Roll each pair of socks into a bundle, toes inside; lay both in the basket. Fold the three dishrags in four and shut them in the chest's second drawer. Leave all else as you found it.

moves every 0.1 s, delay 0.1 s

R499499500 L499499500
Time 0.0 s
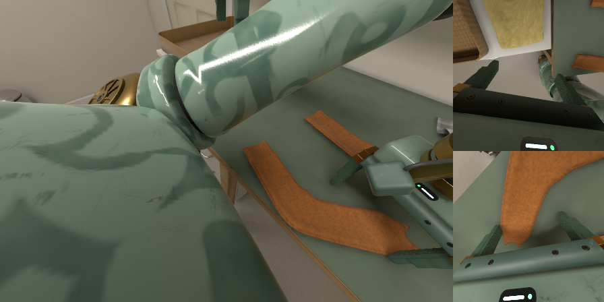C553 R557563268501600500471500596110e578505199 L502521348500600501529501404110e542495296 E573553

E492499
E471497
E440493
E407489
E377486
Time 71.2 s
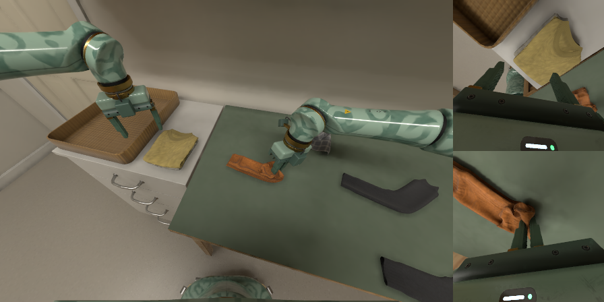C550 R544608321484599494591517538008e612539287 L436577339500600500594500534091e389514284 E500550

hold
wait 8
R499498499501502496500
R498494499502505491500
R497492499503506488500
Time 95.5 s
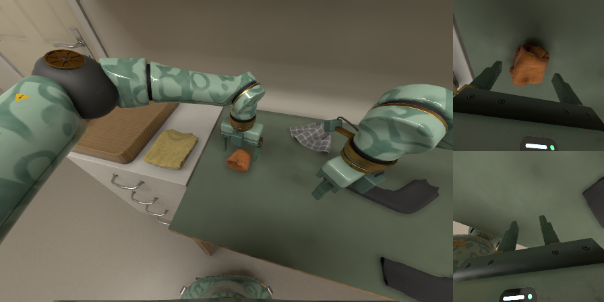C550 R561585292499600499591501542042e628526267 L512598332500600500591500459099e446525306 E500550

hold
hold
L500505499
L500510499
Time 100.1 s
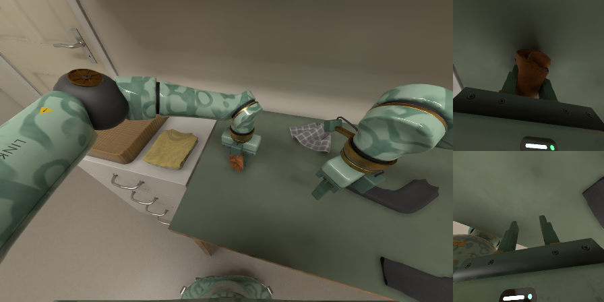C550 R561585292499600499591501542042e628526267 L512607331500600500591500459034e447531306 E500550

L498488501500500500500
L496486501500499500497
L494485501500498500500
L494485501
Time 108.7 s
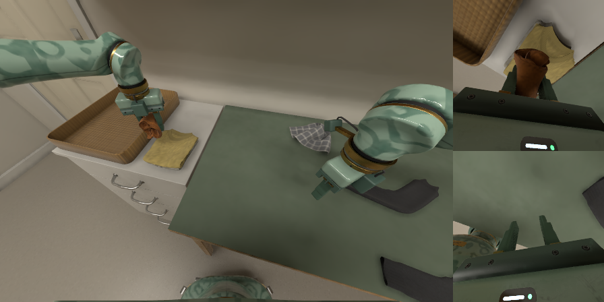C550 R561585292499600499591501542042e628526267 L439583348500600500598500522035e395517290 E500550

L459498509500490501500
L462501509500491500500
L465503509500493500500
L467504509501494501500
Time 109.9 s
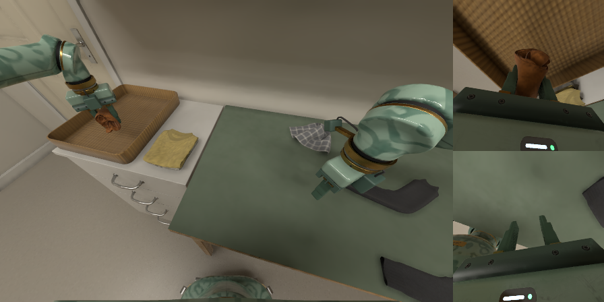C550 R561585292499600499591501542042e628526267 L396587360500600500587500550035e390523288 E500550

L492513502500500501500
L493513502
L493513501
L496514500
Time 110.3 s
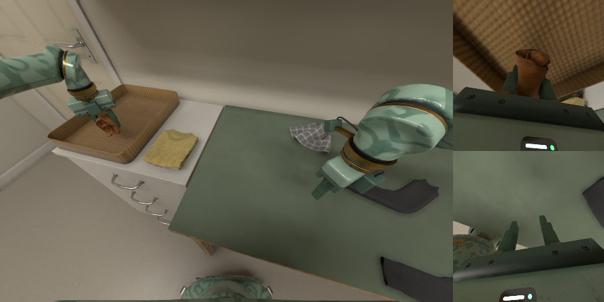C550 R561585292499600499591501542042e628526267 L393593361500600500587500550035e391526289 E500550

L499515500
L500516500
L500515500
L500509499
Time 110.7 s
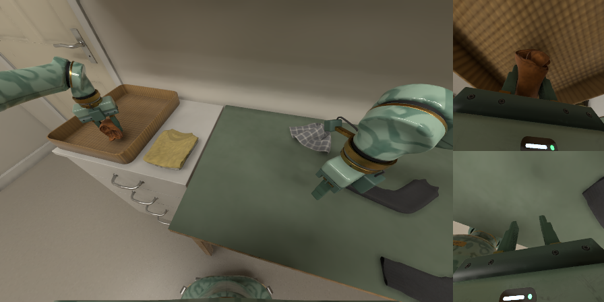C550 R561585292499600499591501542042e628526267 L392599361500600500587500550035e391530290 E500550

L500503499
hold
hold
hold
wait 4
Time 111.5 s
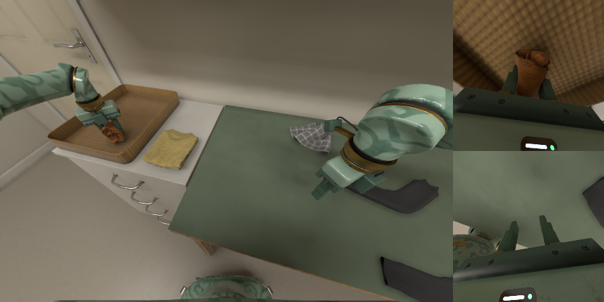C550 R561585292499600499591501542042e628526267 L392602361500600500587500550035e391531290 E500550

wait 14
L500500500500499500500
L500502500
L500504500500498500500
L500505499500498500500
L500505499500498500500
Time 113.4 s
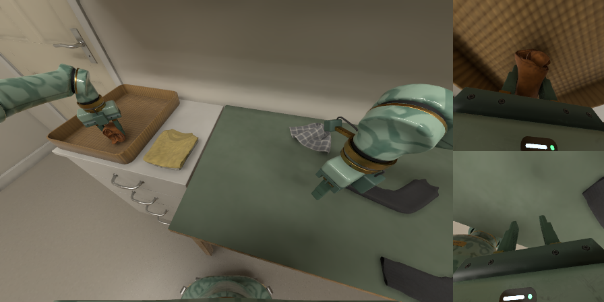C550 R561585292499600499591501542042e628526267 L392603361500600500586500552035e392532290 E500550

L500505499500498500500
L500505500500498500500
L500505500500498500500
L500505500501497500500
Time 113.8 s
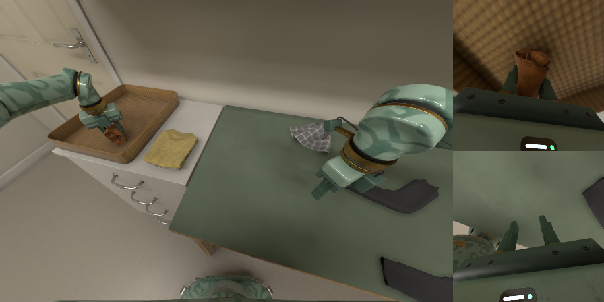C550 R561585292499600499591501542042e628526267 L392605361500600500584500554035e392533291 E500550

L500505500
L500505499500498500500
L500505500500498500500
L500499499500500500500
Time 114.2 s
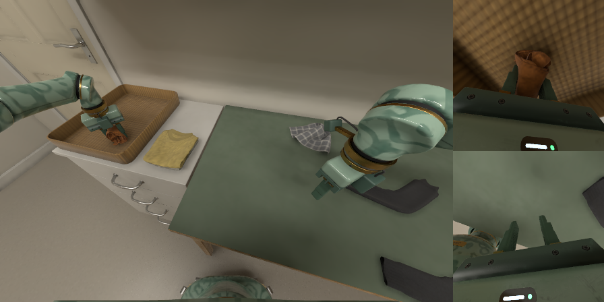C550 R561585292499600499591501542042e628526267 L392607362500600500582500557035e392535291 E500550

L500499499500500500500
hold
hold
hold
hold
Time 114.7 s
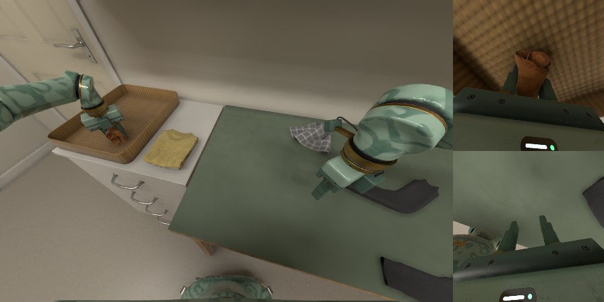C550 R561585292499600499591501542042e628526267 L392607361500600500582500557035e392534291 E500550

L498500499500498500510
L497500497500498500518
L497500497500498500500
L497499497500499500508
L497499497500499500500
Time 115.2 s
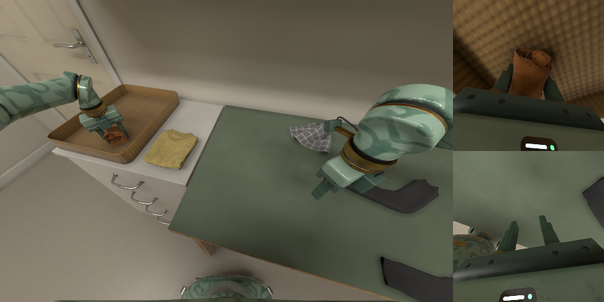C550 R561585292499600499591501542042e628526267 L391607361500600500581500559053e391534290 E500550

L496499497500499500508
L496499497500499499500
L497499497500499499508
L497500497500498500500
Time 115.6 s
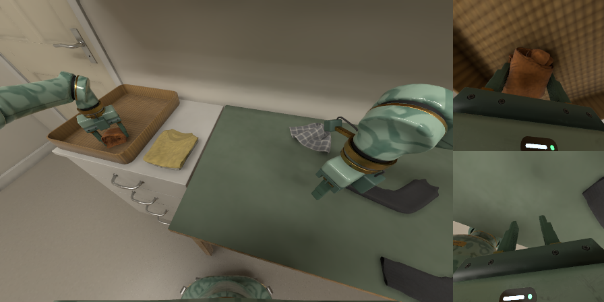C550 R561585292499600499591501542042e628526267 L390607360500600500580500560068e390534289 E500550

L497499497500498500509
L497499497
L497499497500499500507
L497499497
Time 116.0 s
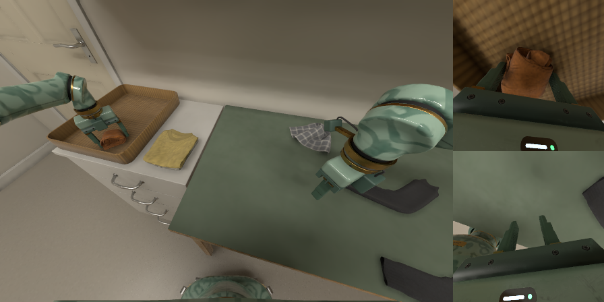C550 R561585292499600499591501542042e628526267 L388607359501600500579499562085e389534288 E500550

L498498498500500500508
L499497499
L500496499
L500492499
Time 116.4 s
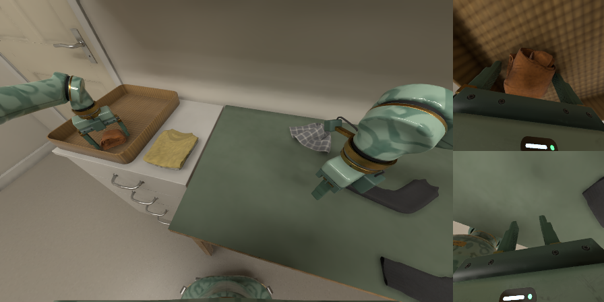C550 R561585292499600499591501542042e628526267 L387606358500600500578500562100e388534287 E500550

L500488500
L500485500
L501486500
L501486500
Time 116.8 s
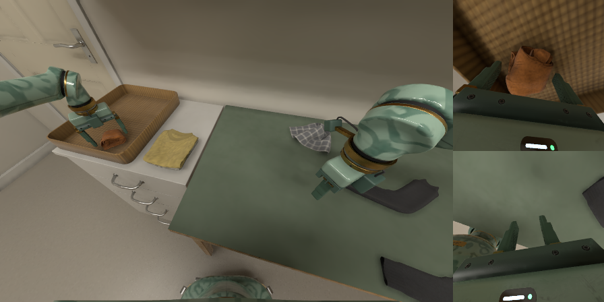C550 R561585292499600499591501542042e628526267 L387602358500600500578500562100e388531287 E500550

L501486500
L501486500
L501485499
L504482498
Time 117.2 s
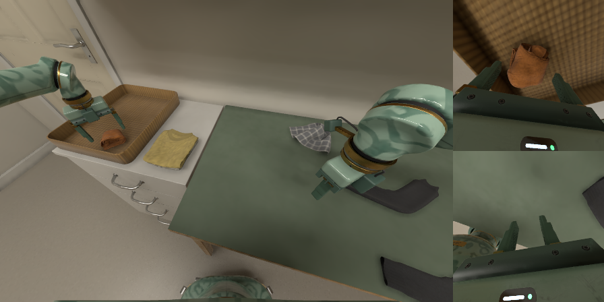C550 R561585292499600499591501542042e628526267 L388596358500600500578500562100e387528286 E500550

L508479497
L510478496
L509479495
L506486497
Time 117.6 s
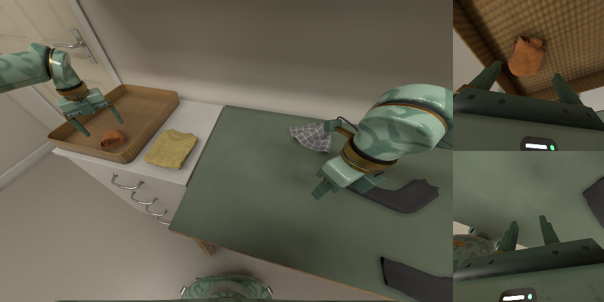C550 R561585292499600499591501542042e628526267 L390589357500600500578500562100e386524285 E500550

hold
hold
hold
hold
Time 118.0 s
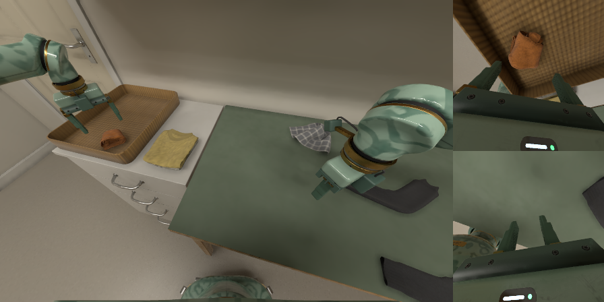C550 R561585292499600499591501542042e628526267 L392585356500600500578500562100e386522284 E500550

B499496499
B497489498
B494481496
B491473495
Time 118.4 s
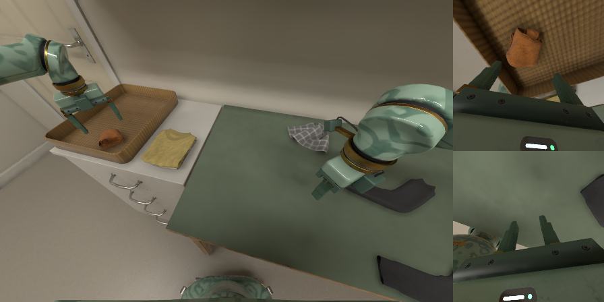C550 R561585292500600499591501542042e628526267 L392585356501600500578500562100e386522284 E500550

B489466493
B487460493
B485455491
B484450490
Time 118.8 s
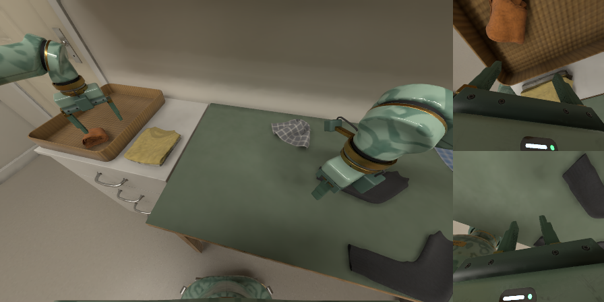C550 R561585292500600499591501542042e626526268 L392585356500600500578500562100e384522284 E500550

B483447489
B482445490
B482444489
B482443489
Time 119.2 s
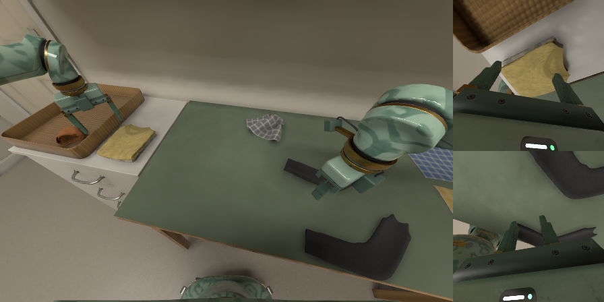C550 R561585292499600499591501542042e625526268 L392585356500600500578500562100e383522285 E500550

B482445489
B483448490
B484451491
B486457492
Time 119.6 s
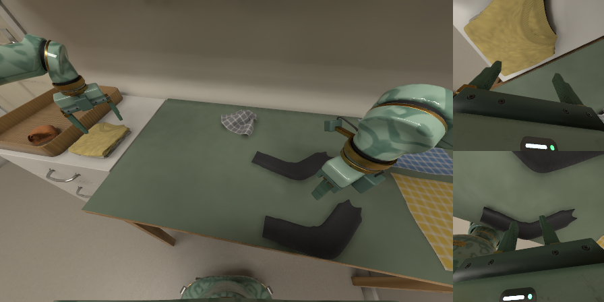C550 R561585292499600499591501542042e626526268 L392585356500600500578500562100e383522285 E500550

B488462492
B490468493
B492475495
B495483497
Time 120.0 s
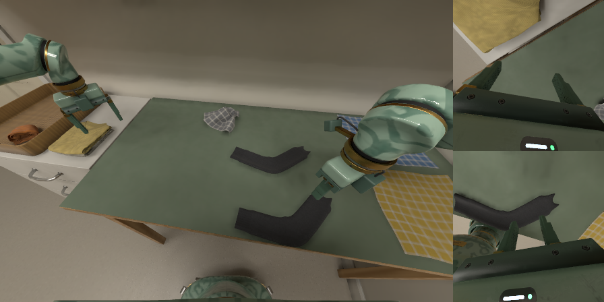C550 R561585292499600499591501542042e627526268 L392585356500600500578500562100e384522284 E500550

B497491499
hold
hold
hold
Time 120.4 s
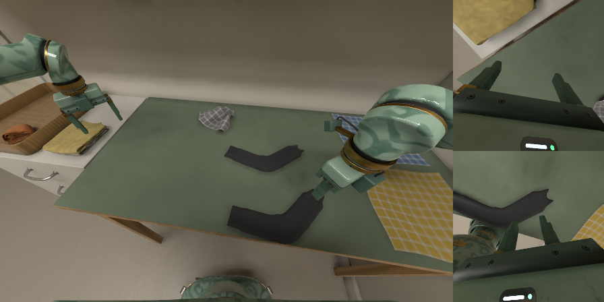C550 R561585292499600499591501542042e629526267 L392585356500600500578500562100e386522284 E500550

hold
L503499498500501500496
R501501500500499500500 L517500490500504500500
R501502500500498500500 L534500481500507500493
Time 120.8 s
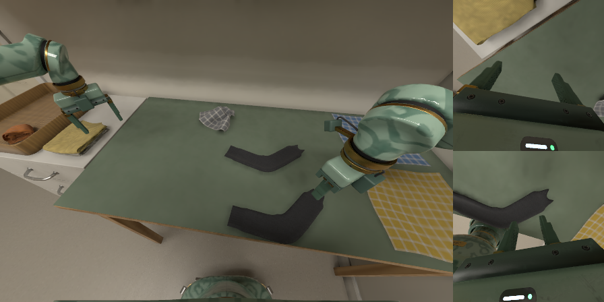C550 R561585292499600499591501542042e628526267 L393585356500600500579500561096e386522284 E500550

R502502500500498500500 L543499476500508500500
R502502501500497500500 L544499476500509500496
R502503501 L543501476500509500500
R502503501501498500500 L544501476500509500496
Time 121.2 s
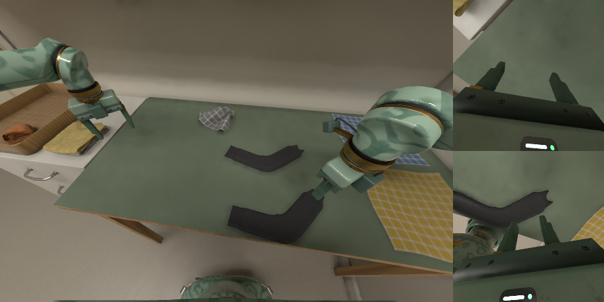C550 R561586293499600499589501545042e629527267 L410586347500600501586500551088e382520280 E500550

R502503501501497500500 L545500475499509499500
R502502501500497500500 L544499475499509499496
R502502501500498500500 L544500476500509499500
R502502501500498500500 L543501476500509500496
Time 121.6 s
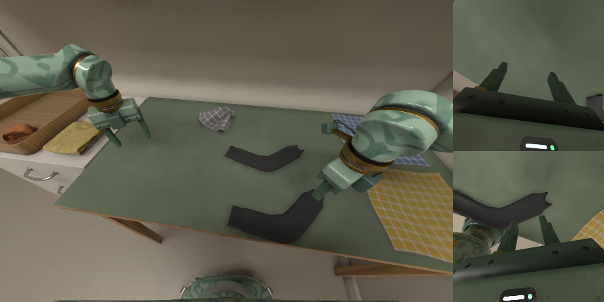C550 R562587293500600499587501548042e629527266 L428586336500600500592500540080e383519280 E500550

R502503501500497500500 L543501476499509500500
R502503501 L544501476499509500496
R502502501501498500500 L543500476500509499500
R502502501501497500500 L543500476500509499496
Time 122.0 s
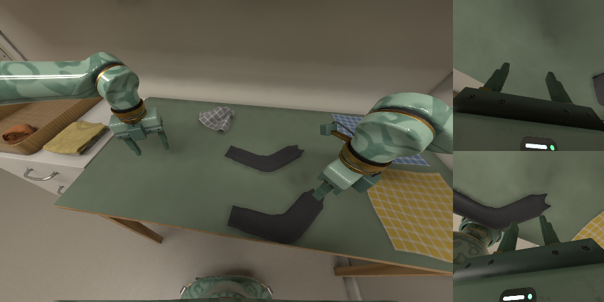C550 R563589294500600499586501551042e629528266 L446587327499600500596501528072e387519284 E500550

R502502501 L543500475500509500500
R502503501500498500500 L544500476499509500496
R502503501500497500500 L543501477499509499500
R502503501 L543501477500509499496
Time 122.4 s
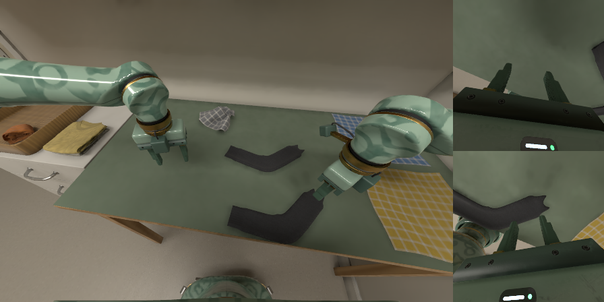C550 R564590294500600500584500554042e630528265 L464587316499600500599501515064e396518291 E500550

R501502501500498500500 L543500476500509499500
R501503501500497500497 L543501475500509500495
R502504501 L537504476500509500500
R502506501500498500500 L532508475500509499495
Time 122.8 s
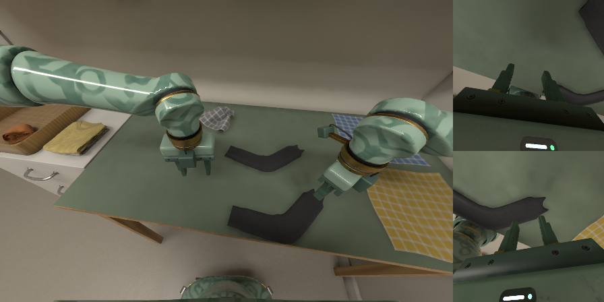C550 R565591295500600500582500558039e630529265 L482588306499600500600501502055e409517299 E500550

R502506501500498500500 L529510475500509499500
R502507502501497500500 L529510475500509500495
R503507502 L529509475500509500500
R503507502500498500500 L529509474499509499495
